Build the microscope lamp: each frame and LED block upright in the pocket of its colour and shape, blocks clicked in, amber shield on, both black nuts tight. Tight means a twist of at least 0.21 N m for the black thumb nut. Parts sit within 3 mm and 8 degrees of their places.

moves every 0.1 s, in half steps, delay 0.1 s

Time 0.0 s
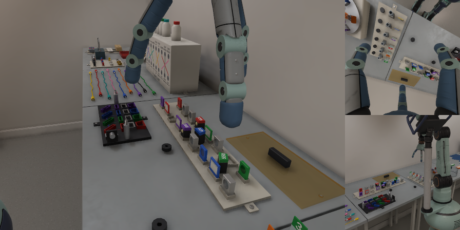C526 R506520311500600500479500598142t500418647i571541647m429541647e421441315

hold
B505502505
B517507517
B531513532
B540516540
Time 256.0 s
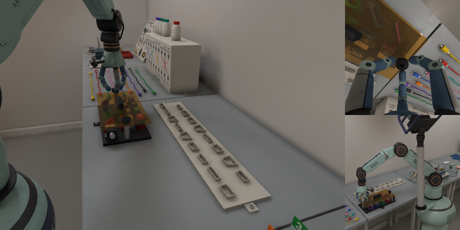C526 R443578469500600500449500586035t500475646i522513646m478512646e434472394

R500500500500382500500
R500500500498382499500
R500500500498382499500
R500500500500380500500
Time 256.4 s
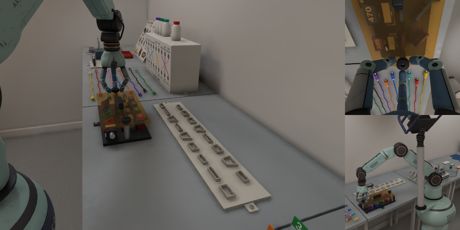C526 R443578469500600500403500526035t500475646i522513646m478512646e434472395

R500500500500382500500
R500500500500382500500
R500500500499382502500
R500500500499388502500
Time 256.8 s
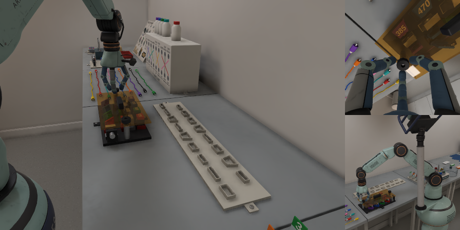C526 R443578469500600500419500441035t500475646i522513646m478512646e434472395

R500500500500432500500
R500500500500476500500
hold
hold
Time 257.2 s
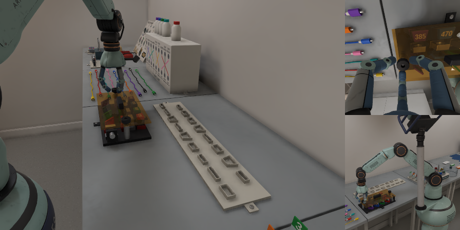C526 R443578469500600499471499404035t500475646i522513646m478512646e434472395

Rt500503500i496498500m504498500
R500500500500504500500
R500500500500510500500t500503500m504498500
R500500500500522500500t500503501i496498500m504498500
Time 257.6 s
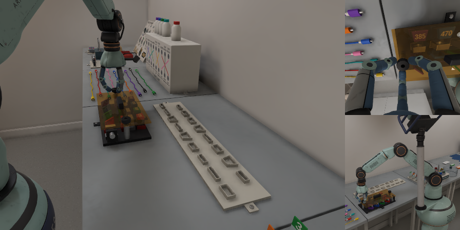C526 R443578469500600499469499405029t500478646i519511646m481511647e435472395

R500500500501556498500t500503501i501500500m499500500
R500500500501590498500t500504501m499500500
R500502500500606500500t500502499i495498498m505496498
R500502500500610500500t500507496i486494494m513492494
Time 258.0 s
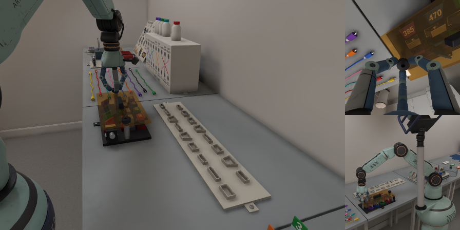C526 R443578469500600500428500431028t500480647i521511647m480511647e434472395

R500500500500610500500t500512493i480490490m518489490
R500500500500610500500t500513493m517490490
R500498500500612500500m516490491
R500498500500610500500t500512494
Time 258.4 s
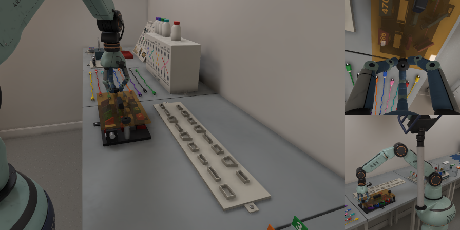C526 R443578469500600500400500507024t500481646i519509646m483510646e435472395

R500498500500610500500i481492491
R500498500500612500500m516491492
R499498502501610498500
R499498502501610498500
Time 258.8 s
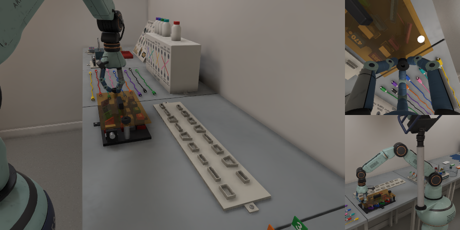C526 R444578469500600500438500579024t500481646i519509646m483510646e435472395

R499498502500610500500
R501498503500610500500
R501498503500612500500
R499498502500612500500
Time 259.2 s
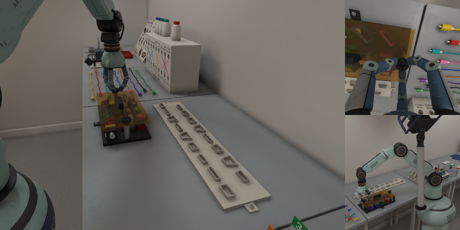C526 R443578469500600500517500599024t500480646i518509646m483509646e435472395

R499498502500610500500
R501498503500610500500
R501498503501610498500
R501498503501610498500
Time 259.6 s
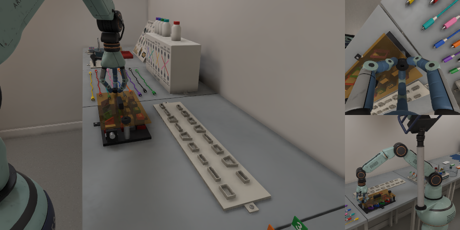C526 R443578469500600499578501563024t500480646i518509646m483509646e435472395

R501498503500610500500
R501498503500612500500
R501498503501610498500i483493492m518493491
R501498503501612498500
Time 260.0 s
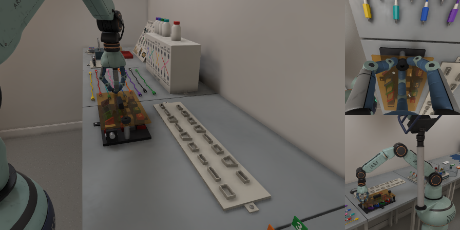C526 R443578469500600499599500485024t500480646i517509646m482509646e435472395

R502498501503612499500
R502500501503612499500
R502500501500612500500
R502498501500602500500
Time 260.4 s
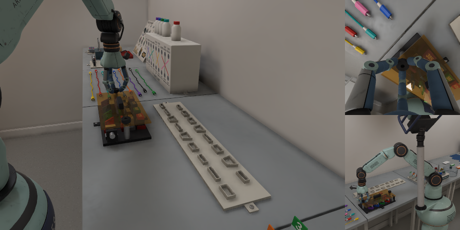C526 R443578469500600500546500411024t500481646i518510646m483510646e434472394

R502498501500564500500
R502498501500524500500
hold
hold
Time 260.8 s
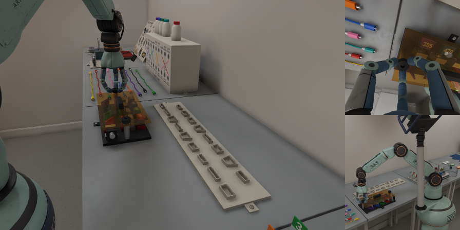C526 R443578469500600500508500400024t500481646i518510646m483510646e435472395

Rt500509496i487493493m514493493
R502498501500494500500t500503499i495498498m505498498
R502498501500486500500t500499500i501501500m499501500
R502500501500474500500t500497500i503502500m498502500
R502500501500436500500t500496500i503501500m498502500
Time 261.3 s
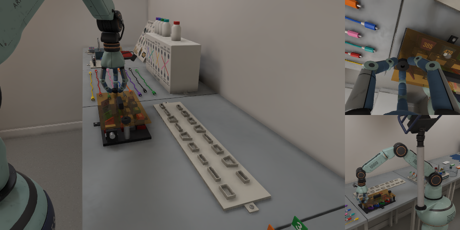C526 R443578469500600499512500401026t500480646i518511647m481510647e435472395

R500500500500400500500
R500500500502384501500t500499500
R500500500502382501500
R501500498500382500500m499501500
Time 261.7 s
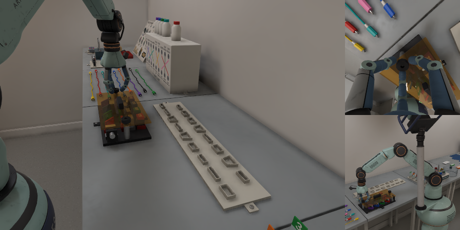C526 R443578469500600500570500428032t500476646i521512647m479512647e435472395

R500500500500382500500
R500500500500380500500t500499500i501501500
R500500500500380500500
R500500500500382500500
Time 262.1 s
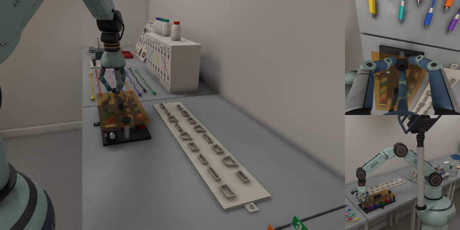C526 R444578469500600500600500510033t500477646i521512647m478513647e435472395

R500500500499382502500
R500500500499382502500t500499501
R500500500500382500500
R500500500500384500500
